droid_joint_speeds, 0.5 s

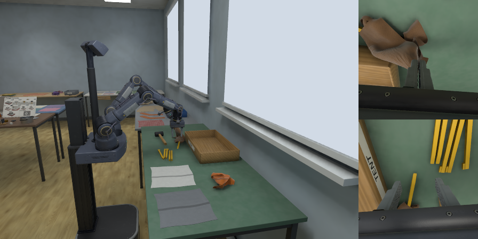R joints -19 58 2 66 -17 62 -61, 575 -3 138, 0 10 -100, -100 0 0, 60. L joints 3 37 -14 89 -11 28 -6, 597 325 144, 39 1 -92, -3 100 -1, 2. Torso joints 594. Base. Camera 312 -1622 688, 17 95 -25, 99 -17 0

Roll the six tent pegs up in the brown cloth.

[-0.13, 0.29, -0.07, -0.29, 0.00, 0.04, 0.27, 0.59, 0.00, 0.00, 0.00, 0.00, 0.00, 0.00, 0.00, 0.95, 0.000, 0.000, 0.000, 0.000]
